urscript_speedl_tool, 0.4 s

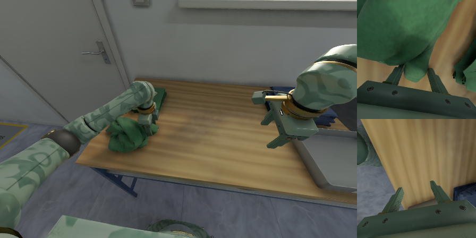R 281 307 217, 9 99 14, 14 -15 98, 69. L -130 465 361, 1 100 0, 13 0 99, 60. Base. Head 8 48. Camera 481, 0 74 67, 100 0 0

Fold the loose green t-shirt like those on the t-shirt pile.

speedl(in_tool([0.000, 0.000, 0.000, 0.00, 0.00, 0.00]), a=5) # right
rq_move(94) # right
speedl(in_tool([0.000, 0.000, 0.000, 0.00, 0.00, 0.00]), a=5) # left
rq_move(174) # left
set_base([0.000, 0.000, 0.000])
set_head([0.00, 0.00])
